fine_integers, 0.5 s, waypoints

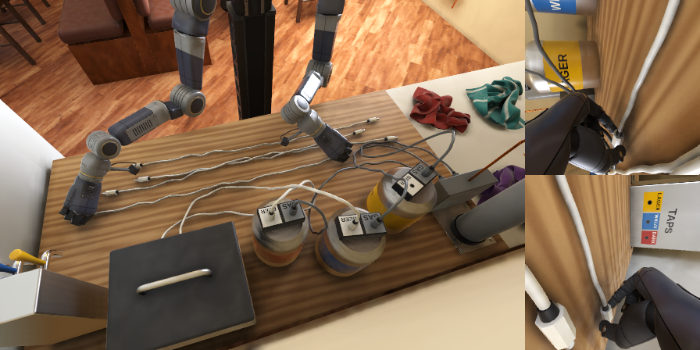R 449 -692 16, 0 -75 -67, 100 -1 1, 9, tips 15 30 124, 16 64 126, 6 44 74, -10 40 66, -22 39 59. L 458 161 15, -7 74 -67, -99 -10 -1, 9, tips 15 -30 124, 15 -64 125, 6 -43 74, -10 -40 66, -22 -39 60. Base. Camera 885 -253 736, -50 15 -85, 28 96 0
44935,-69153,1577,17379,17033,-7646,946,1513,2952,12442,1559,6421,12561,622,4375,7430,-958,3992,6587,-2151,3916,5908,45842,16130,1512,-18266,16379,7992,902,1511,-2954,12422,1522,-6396,12538,635,-4316,7399,-982,-4013,6604,-2161,-3924,5953,0,0,0

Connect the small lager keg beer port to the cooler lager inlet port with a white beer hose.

44970,-69172,1135,17365,17034,-7643,0,1699,4785,11916,1836,4507,11969,622,4375,7231,-958,3992,6387,-2093,3917,5811,45878,16079,1075,-18268,16390,7966,0,1574,-3720,12297,1636,-5451,12390,629,-4315,7343,-992,-4033,6566,-2133,-3923,5927,-1,0,1
